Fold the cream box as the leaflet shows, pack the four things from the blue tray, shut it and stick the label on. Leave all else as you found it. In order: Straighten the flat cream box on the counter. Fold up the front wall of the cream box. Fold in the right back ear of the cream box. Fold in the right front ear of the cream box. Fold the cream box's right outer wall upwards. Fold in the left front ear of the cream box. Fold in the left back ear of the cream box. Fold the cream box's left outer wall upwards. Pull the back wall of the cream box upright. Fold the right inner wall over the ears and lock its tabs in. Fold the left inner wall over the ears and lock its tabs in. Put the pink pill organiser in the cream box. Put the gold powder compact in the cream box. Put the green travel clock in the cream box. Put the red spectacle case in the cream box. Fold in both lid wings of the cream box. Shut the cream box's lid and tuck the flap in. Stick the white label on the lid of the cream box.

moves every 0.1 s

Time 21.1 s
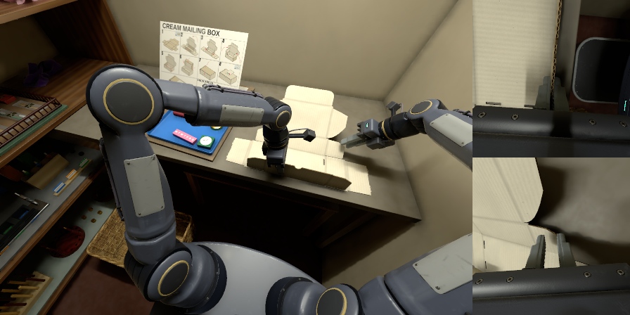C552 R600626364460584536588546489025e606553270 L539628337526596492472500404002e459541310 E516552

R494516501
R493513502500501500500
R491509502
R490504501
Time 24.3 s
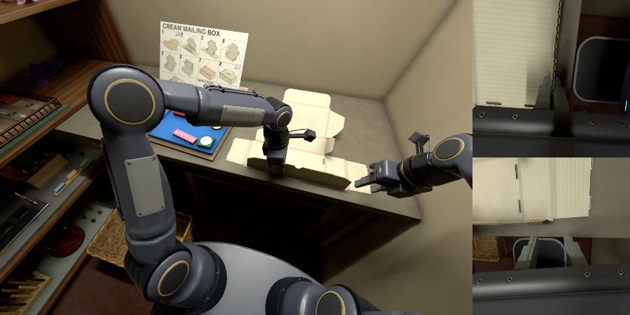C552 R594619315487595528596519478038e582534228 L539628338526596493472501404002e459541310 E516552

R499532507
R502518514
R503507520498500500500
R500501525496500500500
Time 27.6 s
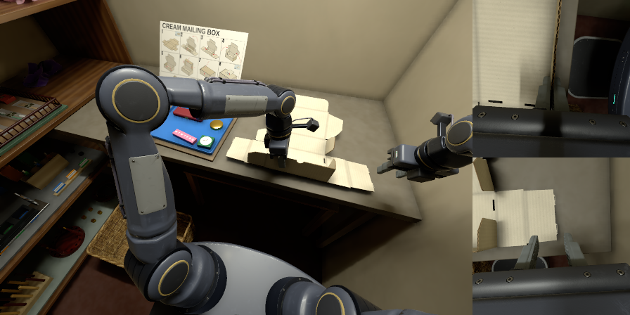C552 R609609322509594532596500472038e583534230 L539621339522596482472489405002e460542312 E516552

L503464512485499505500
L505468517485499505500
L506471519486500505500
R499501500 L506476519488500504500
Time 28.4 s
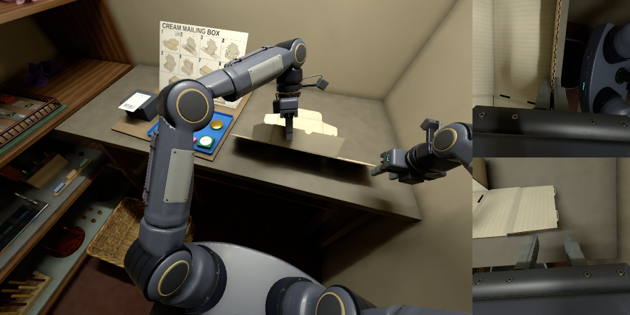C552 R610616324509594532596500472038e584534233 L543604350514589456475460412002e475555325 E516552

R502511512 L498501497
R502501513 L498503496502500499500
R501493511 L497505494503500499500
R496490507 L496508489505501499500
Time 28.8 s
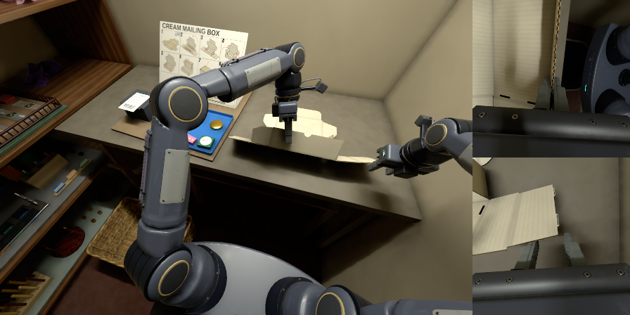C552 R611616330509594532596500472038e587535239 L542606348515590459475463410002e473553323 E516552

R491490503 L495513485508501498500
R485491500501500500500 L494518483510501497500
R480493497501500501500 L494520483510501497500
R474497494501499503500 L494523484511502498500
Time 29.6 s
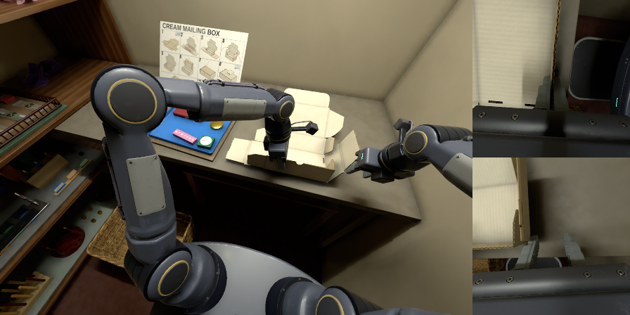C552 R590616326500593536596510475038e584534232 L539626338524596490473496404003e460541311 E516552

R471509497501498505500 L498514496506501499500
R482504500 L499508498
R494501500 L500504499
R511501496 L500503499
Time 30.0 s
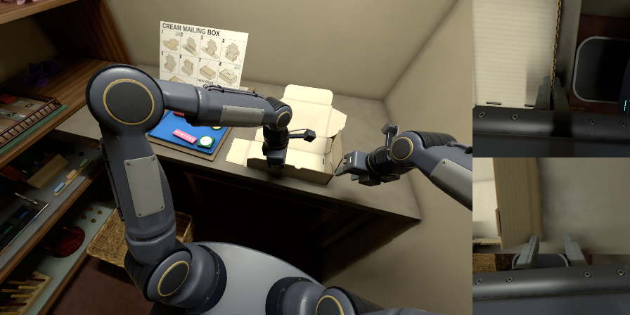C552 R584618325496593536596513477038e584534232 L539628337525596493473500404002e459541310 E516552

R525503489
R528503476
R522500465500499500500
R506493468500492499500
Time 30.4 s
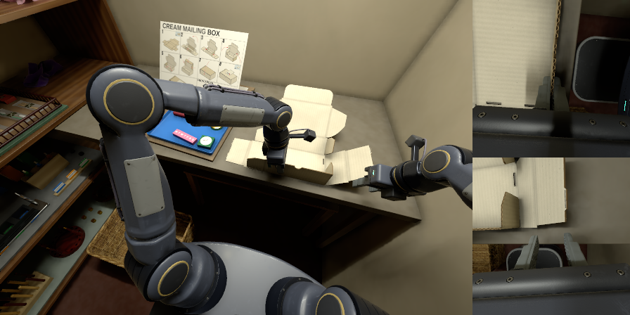C552 R594618315496593536597513478038e581534225 L539628337525596493473500404002e459541310 E516552

R490488480500482498500
R480487494499467496500
R476488504499454494500
R476490509499450494500
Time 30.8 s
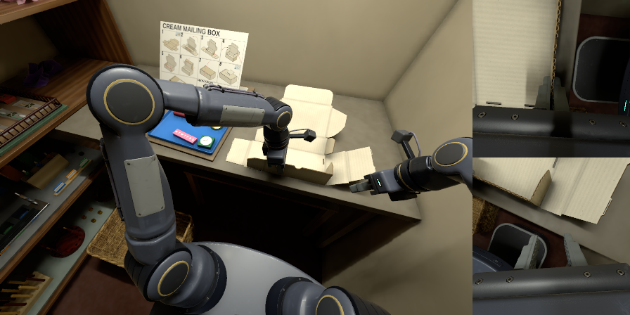C552 R586613313484594530595506532038e580534222 L539628337525596493473500404002e459541310 E516552

R477491511499450495500
R477491511500449495500
R477492512500450494500
R477497515500458495500
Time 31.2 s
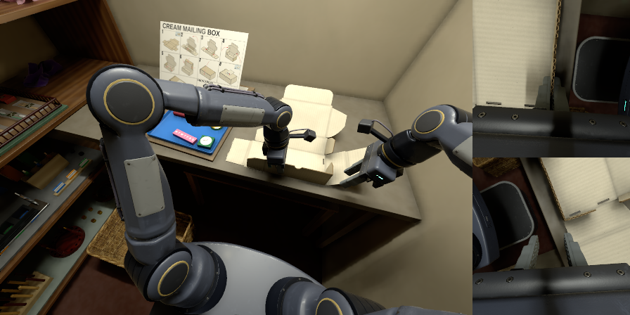C552 R576610318475596513549501587038e584534233 L539628337525596493473500404002e459541310 E516552

R477503518500469496500
R477512521500483498500
R477519523e507505532
R482525518
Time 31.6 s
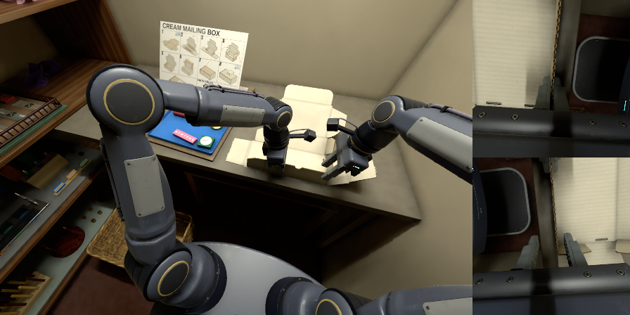C552 R566616328475597507528500596038e587535248 L539628337525596493473500404002e459541310 E516552

R486529511
R489529505501500500500
R492525502
R496515501
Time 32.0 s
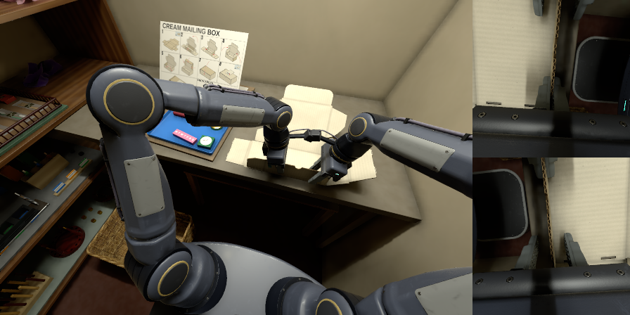C552 R562628330475597507528500596038e588537256 L539628337525596493473500404002e459541310 E516552

R499505499500500500500
hold
hold
R500499500500500500462
hold
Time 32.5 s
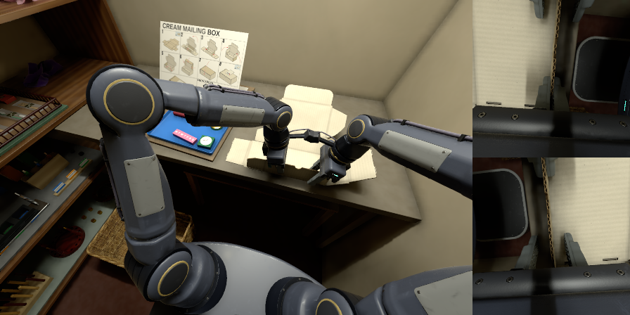C552 R562629330475597507528500596038e588537257 L539628337525596493473500404002e459541310 E516552

hold
hold
hold
hold
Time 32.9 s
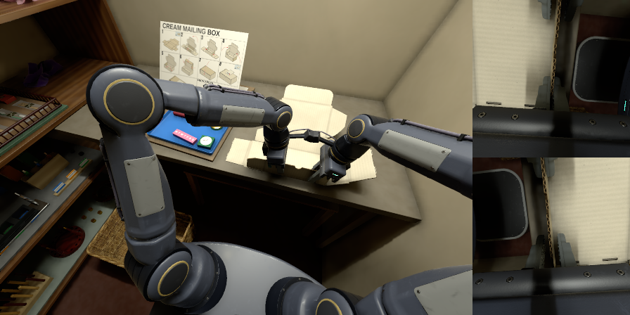C552 R562629330475597507528500596011e588537257 L539628337525596493473500404002e459541310 E516552

hold
hold
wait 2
L499503499500500500535
hold
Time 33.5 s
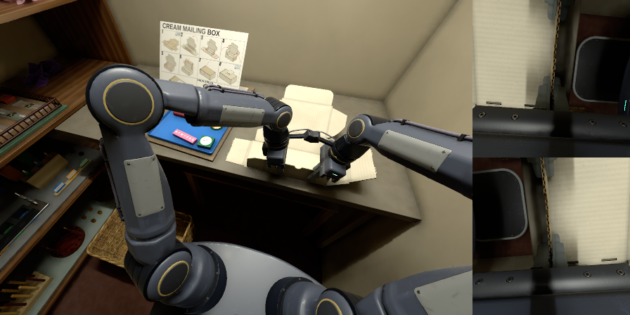C552 R562629330475597507528500596003e588537257 L539628337525596493473501404002e459541310 E516552

hold
hold
hold
hold
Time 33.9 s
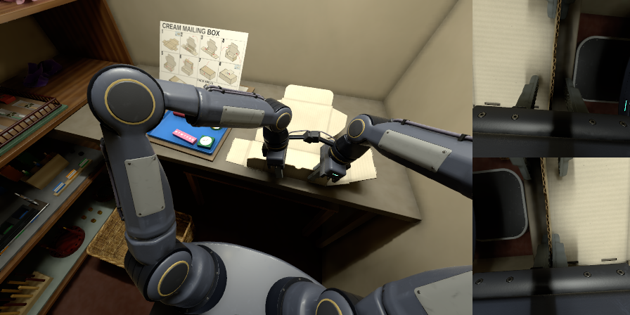C552 R562628330475597507528500596003e588537256 L539629337525597493472500404037e459541310 E516552

hold
hold
L496486500
R499501499 L490464502500499500500
R499502499 L483458502499489500500
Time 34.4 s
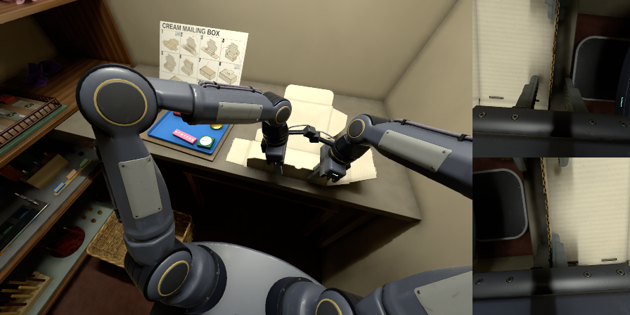C552 R562629330475597507528500596003e588537256 L537622337525596493473500404037e456539307 E516552

L475470501497472499500
L470485500495460498500
L469493500494454497500
L468497499493450497500
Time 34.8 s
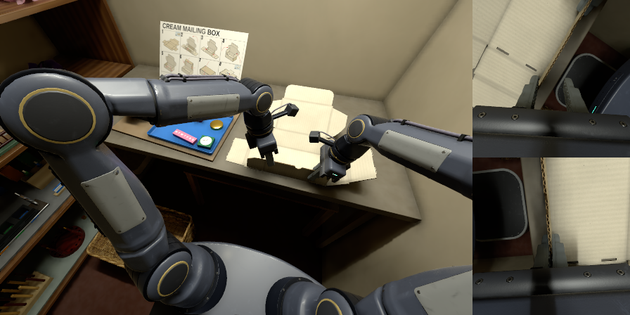C552 R562629330475597507528500596003e588537257 L525614338530596502526494404037e446534294 E516552

L467498499493449497500
L466500500494449497500
L466503500494452498500
L471513502495461498500
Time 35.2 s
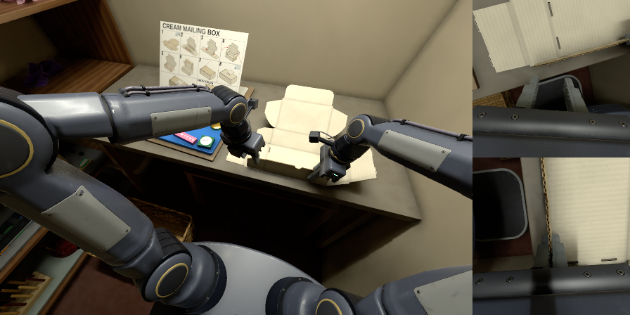C552 R562629330476597507528500596003e588537257 L510614338527595515585484449037e437533282 E516552

L480528505497478499500
L489532509499491500500
L497525514
L504514518499500500500
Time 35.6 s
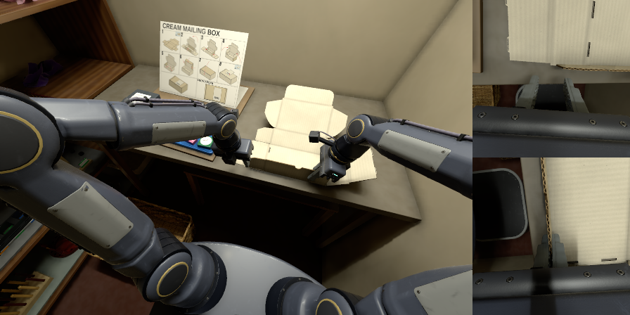C552 R562629330476597507528500596003e588537257 L505626342525595518593481469037e439533285 E516552

L509506521497500501500
L515500521496500501500
L522498518495500502500
L528498512493500502500
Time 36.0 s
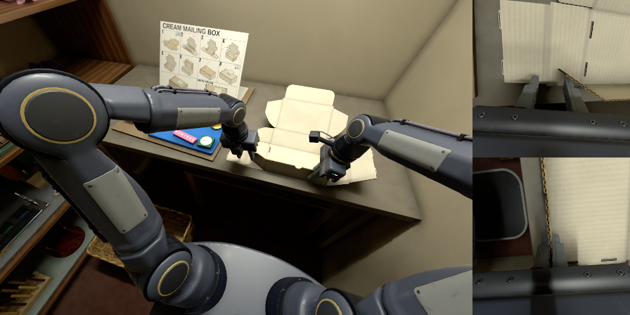C552 R562629330476597507529500596003e588537257 L511627351523597512594481470037e447535296 E516552

L532498504492500502500
L529499497493500502500
L523500491493500502500
L515500486494500501500
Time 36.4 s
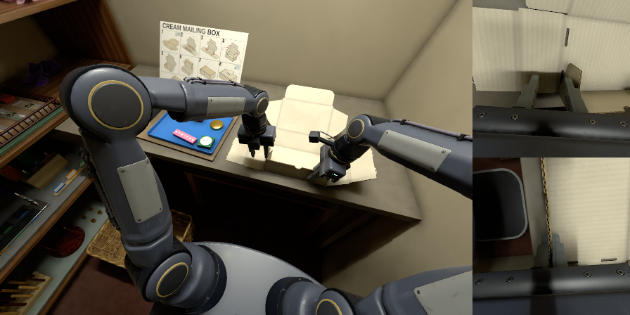C552 R562629330476597507529500596003e588537257 L523627351519598500594481472037e457538304 E516552

L510500483495500501500
L506500483496500501500
L502499485
L500499490
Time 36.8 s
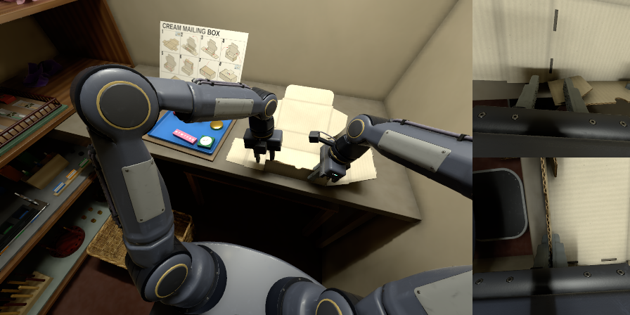C552 R562629330476597507528500596003e588537257 L526627345518598495594481473037e459538304 E516552

L499499495
L492498508502500499500
L480497527505501498500
L476495542507501494500
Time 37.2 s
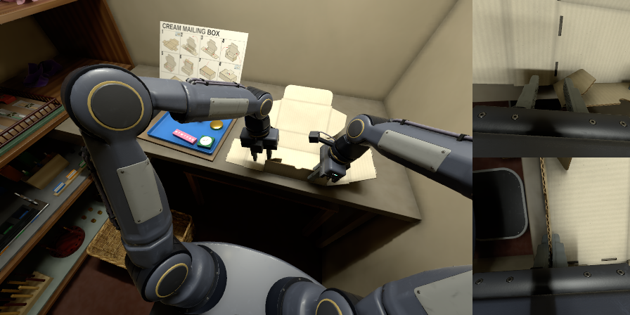C552 R562629330476597507528500596003e588537257 L522627349519598498594481472037e456537304 E516552

L484493546508502487500
L496494550508503480500
L509497553508503476500
L515505552506503481500
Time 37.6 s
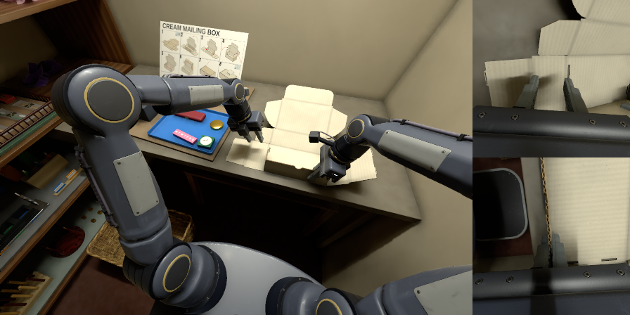C552 R562629330476597507528500596003e588537257 L520625371545589508585460466037e449542310 E516552

L516515543503502490500
L517519530
L515514513
L511502499501499500500
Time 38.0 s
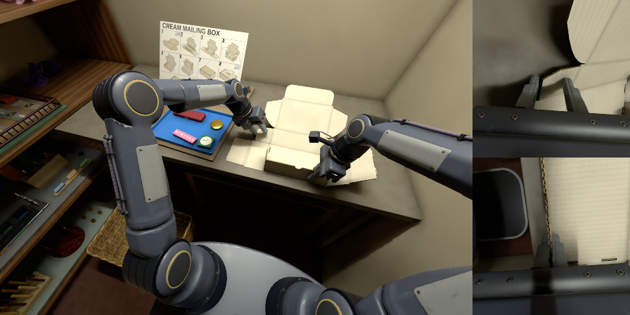C552 R562629330476597507528500596003e588537256 L527631384553584509580454463037e452550322 E516552

L505489490502499502500
L506480483501498505500
L513477478501497509500
R499500499 L522480477501497511500
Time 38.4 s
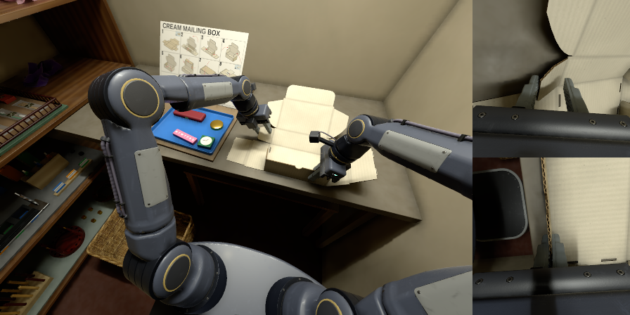C552 R562629330476597507529500596003e588537256 L530624379546588513585461464038e456545315 E516552

R499498499 L528485479501497512500
R499492500 L531493485501497513500
R499484501 L530502493501497511500
R500478502 L528511500500498509500
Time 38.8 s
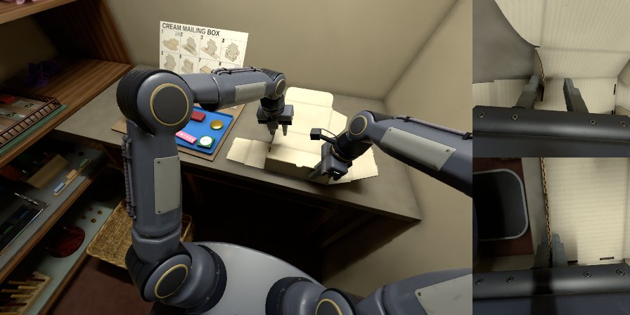C552 R562625330476597507529500596003e587537255 L542621374529594516592477468038e471544312 E516552

R500476504 L523519506499499506500
R500476505 L517522508499499504500
R500479506 L509521507
R500486505 L504514504
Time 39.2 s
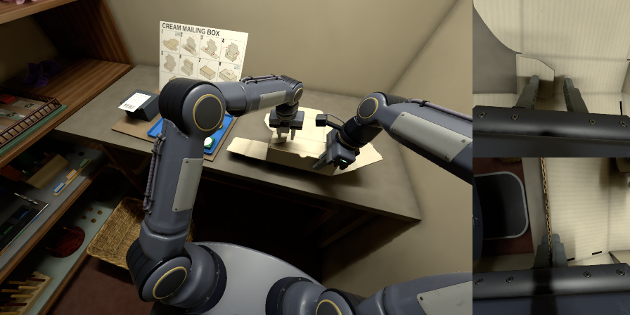C552 R563615333476597507529500596003e587536254 L550630377522596515594483470037e482550317 E516552

R499493502 L501506501
R498504497 L492489497501500498500
R497516493 L477468491501501496500
R497525491 L463456489501501494500
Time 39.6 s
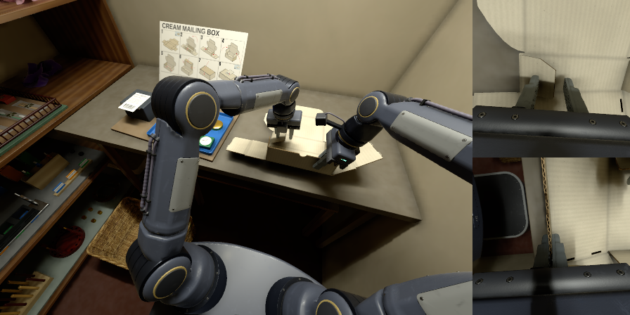C552 R562617332476597507528500596003e587536254 L546626375525596515593481469037e476547315 E516552

R498528493 L456459491501501494500
R499526495 L450469489502501497500
R499519497 L445483481504499504500
R499511498 L442490474506497508500
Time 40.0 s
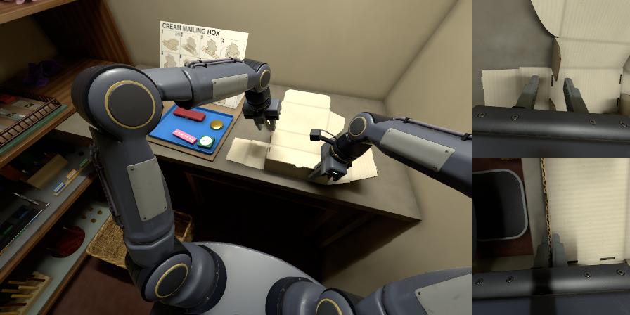C552 R562628330476597507528500596003e588537256 L525612370528594519592479468037e457537303 E516552

L441493471507496510500
R500502499 L441494472507496510500
L440493471507497510500
L455495478505498508500
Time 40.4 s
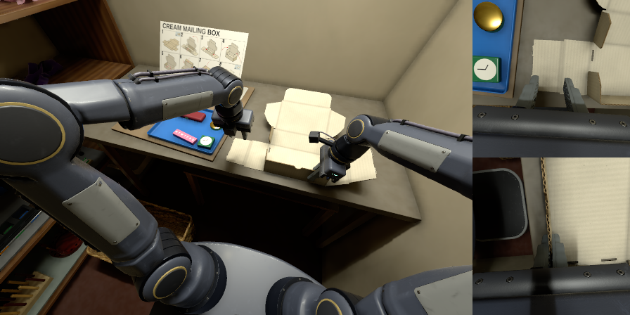C552 R562629330476597507528500596003e588537257 L499609358514594531596496471037e440533284 E516552

L479498489
L496500498501499502500
hold
hold
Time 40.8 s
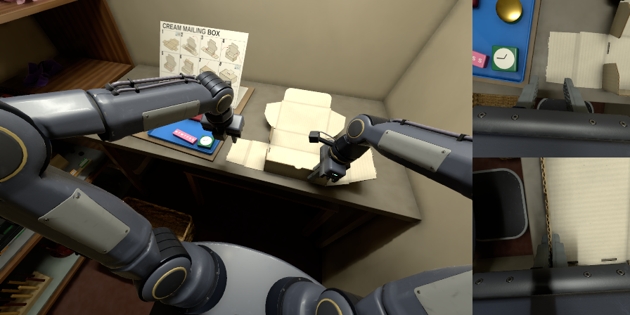C552 R562629330476597507528500596003e588537257 L494609355509594533596500472037e437533281 E516552

hold
L500499499
hold
L501498499
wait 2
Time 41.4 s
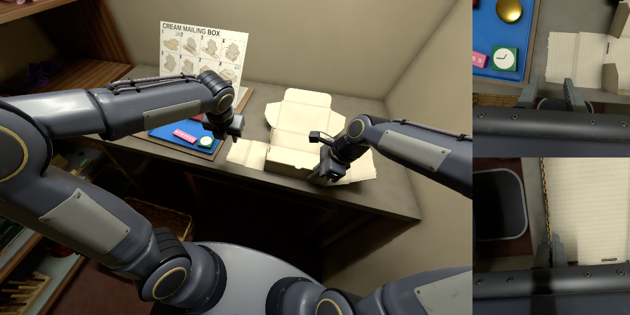C552 R562629330476597507528500596003e588537257 L494609355509594533596500472037e437533281 E516552

hold
R501487502494500502500 L500499500
R502473505489500504500 L500499501499501500500
R502465510486500505500
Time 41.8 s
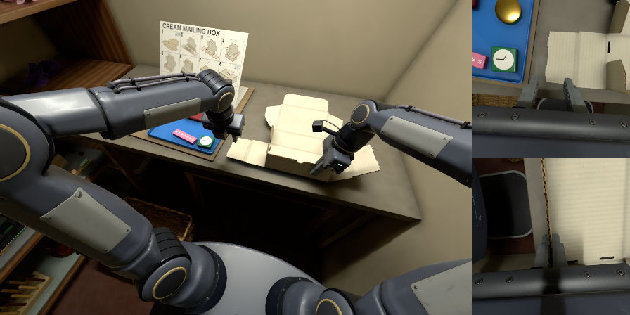C552 R563621332472596497528511595003e588538259 L494609356510594532596500472037e437533281 E516552

R503464513485500505500 L499500499500500500500
R504468516485500504500
R505471519486500504500
R505476520487500504500 L500501500
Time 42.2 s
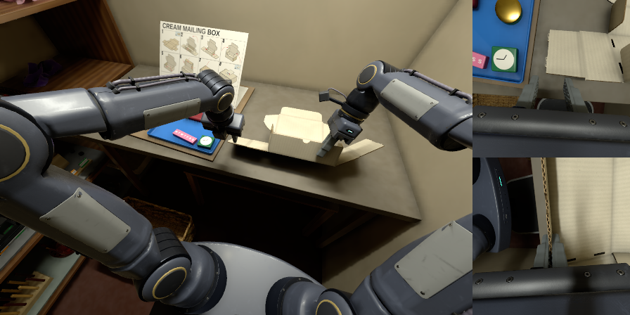C552 R565608340466591476527534590003e588544274 L494609355510594533596500472037e437533281 E516552

R505481517490500503500 L501504501
R503490509495500502500 L501514504
L502523508
R499499498 L504520510
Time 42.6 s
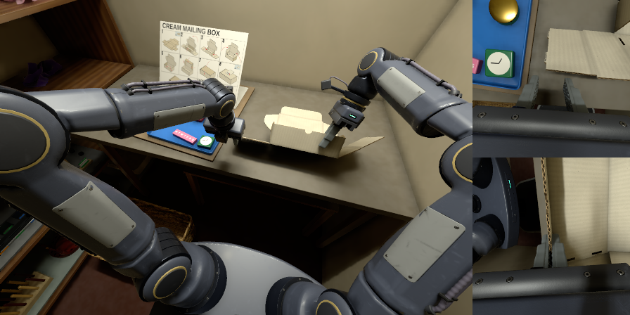C552 R566605343464588470526540588003e588548283 L495616358509594532596500472037e440533284 E516552

R499500497 L505512511
R498502495502500499500 L505501511
R498505493504500499500 L505494510
R497509489506500499500 L506490504
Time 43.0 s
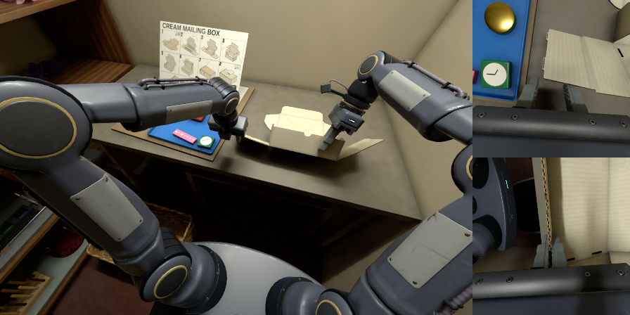C552 R565606341465590474527536589003e588546279 L497616363509594532596500472037e444533288 E516552

R496513485507499498500 L508490499
R495517483509499497500 L512492492500500499500
R495521483510499497500 L515493487500501498500
R495524484511499497500 L518496481499501497500
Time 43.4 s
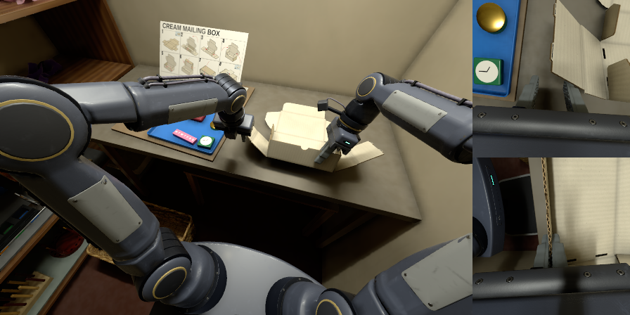C552 R564615335469594488529522593003e589541268 L503613359511594532596498471037e444533288 E516552

R496525486512499497500 L520500476499501496500
R496525489511499497500 L522506473499502494500
R496523491510499497500 L523509473498503494500
R497520494508499498500 L523510477498502495500
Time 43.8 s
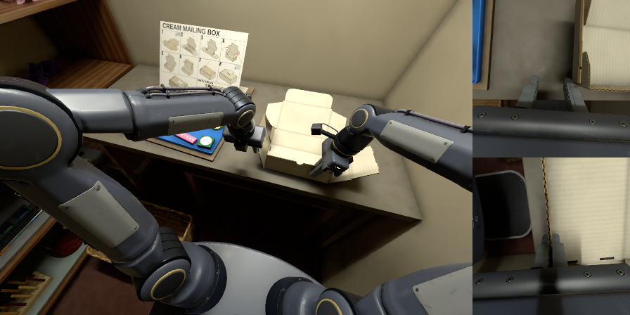C552 R562626331475597504529504596003e588538258 L512616348519594529594490469037e444532286 E516552

R499514496506499499500 L523508482499502496500
R499509498 L516505489499501497500
R499504499 L505501496
L487501503
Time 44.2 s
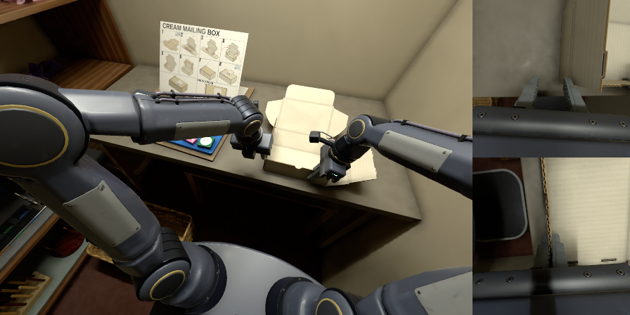C552 R562629330475597508529500596003e588537256 L517618345523593528594487468037e446532287 E516552

L473502505
L465499493
L468494479
L488486480496500502500
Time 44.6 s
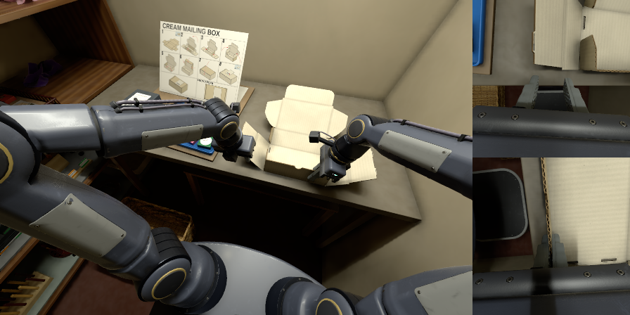C552 R562629330476597507528500596003e588537257 L504617341523593528594487468037e436533279 E516552

L513482491490501505500
L530485509487501507500
L536491524485501507500
L533500536485502507500
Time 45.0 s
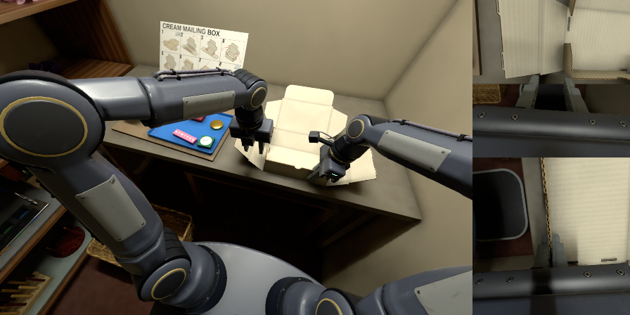C552 R562629330476597507528500596003e588537257 L517611347514599508594489469037e448533290 E516552

L529506543486502507500
L526509545487501506500
L526510544486501506500
L523516535484501508500
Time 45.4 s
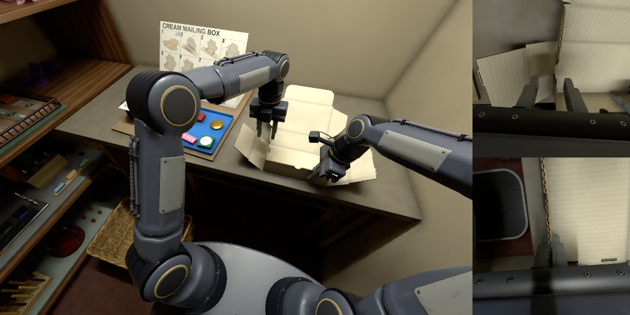C552 R562629330476597507528500596003e588537257 L528616366504599485595492468037e471544313 E516552

L519522524482501509500
L512525511486501507500
L505525500492501503500
L500515496
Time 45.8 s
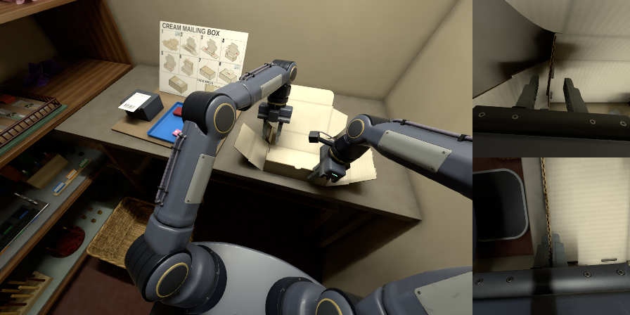C552 R562629330475597507528500596003e588537256 L533626369495594467595494468037e486562327 E516552

L499506498500500500500
hold
hold
L500499500500500500496
hold
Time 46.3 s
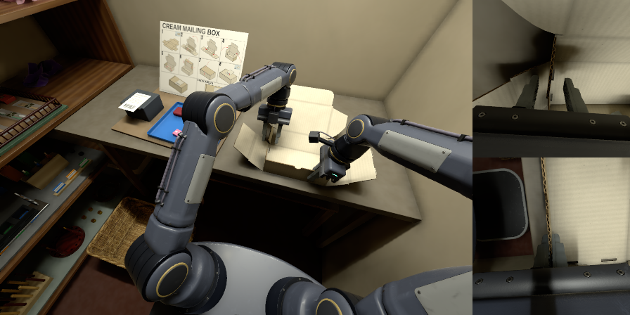C552 R562629330475597507528500596003e588537256 L533627369495594467595494468037e486563328 E516552

hold
L499499499500500500496
hold
L499499499500500500496
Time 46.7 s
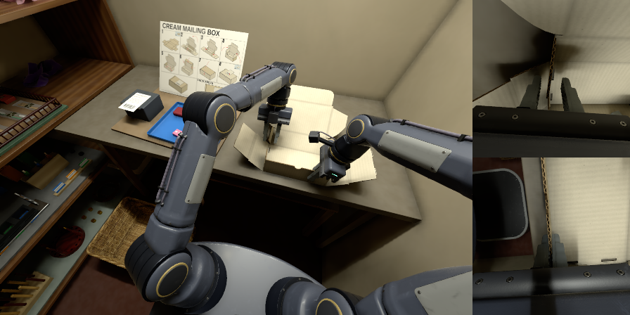C552 R562629330476597507528500596003e588537256 L533627369495594467595494468030e486563328 E516552

hold
L499500499500500500496
hold
L500499500500500500496
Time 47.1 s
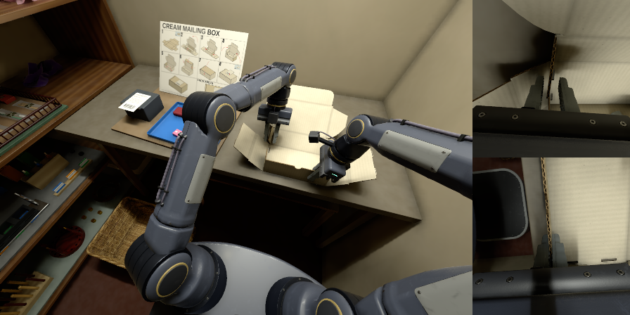C552 R562629330476597507528500596003e588537256 L533627369495594467595494468022e486563328 E516552

L500499500
L500500499500500500496
hold
L499499499500500500496
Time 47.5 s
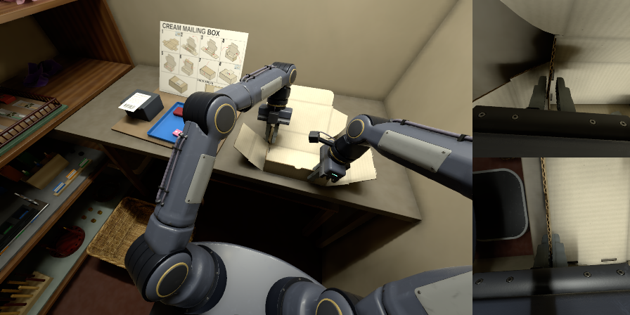C552 R562629330475597507528500596003e588537256 L533627369495594467595494468014e487563328 E516552

hold
L499499499501500500497
hold
L500499499500500500497
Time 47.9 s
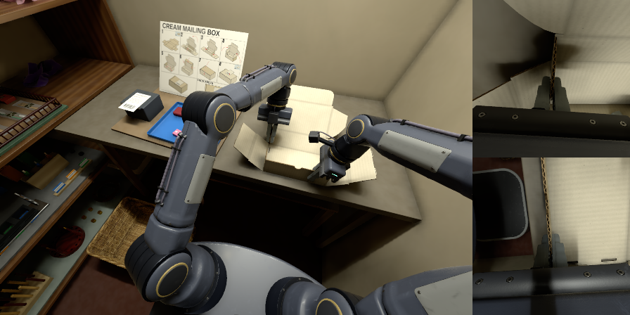C552 R562629330476597507528500596003e588537256 L533627369495594468595494468004e486562328 E516552

hold
hold
hold
L500500499504499500500
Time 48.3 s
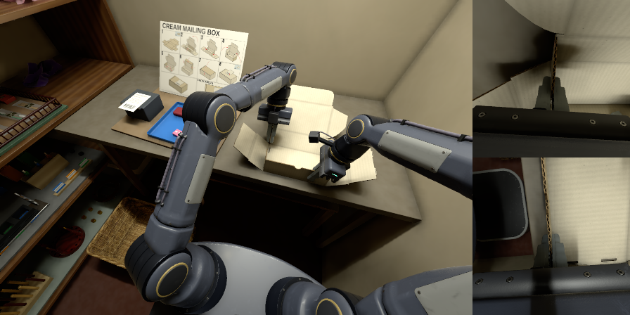C552 R562629330476597507528500596003e588537256 L533627369495595468595495468002e486563328 E516552

L500501498509498500506
L500502496515497500500
L500503494519495500500
L501504494522493500500
